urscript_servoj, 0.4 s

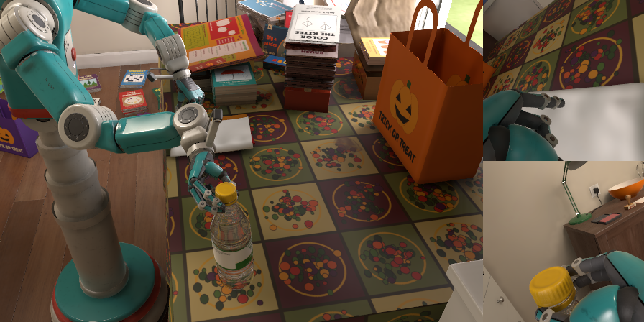R joints 39 42 1 65 141 73 -27, 377 -528 984, 65 -72 -24, -74 -67 0, 22, tips 10 18 81, 15 52 85, 0 47 83, -7 26 39, -14 26 35. L joints 68 15 -85 91 54 -51 34, 337 -91 850, -15 -14 -98, -67 74 0, 43, tips 9 6 82, 14 -69 82, 4 -23 48, -6 -23 42, -13 -23 39. Torso joints 348. Camera 326 -1000 1432, 12 77 -63, 99 -16 -1
servoj([0.6770, 0.7276, 0.0093, 1.1326, 2.4596, 1.2655, -0.4773]) # right
rq_move(168) # right
set_thumb([0.010, 0.018, 0.081]) # right
set_index([0.015, 0.052, 0.085]) # right
set_middle([0.000, 0.047, 0.083]) # right
set_ring([-0.007, 0.026, 0.039]) # right
set_little([-0.014, 0.026, 0.035]) # right
servoj([1.1832, 0.2625, -1.4757, 1.5814, 0.9495, -0.8837, 0.5976]) # left
rq_move(84) # left
set_thumb([0.009, 0.006, 0.082]) # left
set_index([0.014, -0.069, 0.082]) # left
set_middle([0.004, -0.023, 0.048]) # left
set_ring([-0.006, -0.023, 0.042]) # left
set_little([-0.013, -0.023, 0.039]) # left
set_torso([0.348])

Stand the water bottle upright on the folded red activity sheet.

servoj([0.6772, 0.7254, 0.0103, 1.1296, 2.4622, 1.2647, -0.4742]) # right
rq_move(255) # right
set_thumb([0.010, 0.037, 0.074]) # right
set_middle([0.003, 0.027, 0.074]) # right
set_ring([-0.007, 0.027, 0.038]) # right
set_little([-0.014, 0.027, 0.034]) # right
servoj([1.1780, 0.2621, -1.4698, 1.5786, 0.9309, -0.8903, 0.6305]) # left
rq_move(74) # left
set_thumb([0.009, 0.009, 0.081]) # left
set_index([0.014, -0.070, 0.082]) # left
set_ring([-0.007, -0.022, 0.042]) # left
